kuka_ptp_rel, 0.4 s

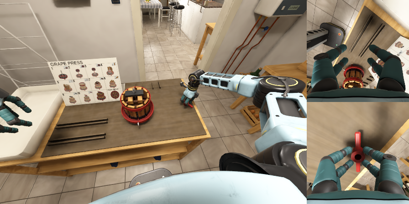R joints 81 56 -106 78 -90 67 -91, 512 -366 881, 0 0 -100, 41 -91 0, 23, tips 19 -20 130, 19 19 129, -19 18 130, -19 -19 129. L joints 110 81 -91 111 -80 107 54, 402 379 1151, 0 0 -100, 92 40 0, 50, tips 18 33 131, 19 -33 131, -19 -33 131, -19 33 130. Torso joints 768. Base. Camera 127 -18 1462, 60 -15 -79, -25 -97 0

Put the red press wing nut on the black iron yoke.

R: PTP_REL {A1 -0.18, A2 -0.02, A3 0.03, A4 -0.01, A5 -0.08, A6 -0.13, A7 0.04}
R: GRIP(16.2)
R: SET_thumb({thumb_x 0.0, thumb_y 0.8, thumb_z 2.9})
R: SET_index({index_x 0.0, index_y 2.5, index_z 3.5})
R: SET_middle({middle_x 0.0, middle_y 8.1, middle_z 3.5})
R: SET_ring({ring_x 0.0, ring_y -9.3, ring_z 3.5})
L: PTP_REL {A1 -0.07, A2 -0.04, A3 -0.05, A4 -0.11, A5 -0.08, A6 -0.09, A7 -0.09}
L: GRIP(50.4)
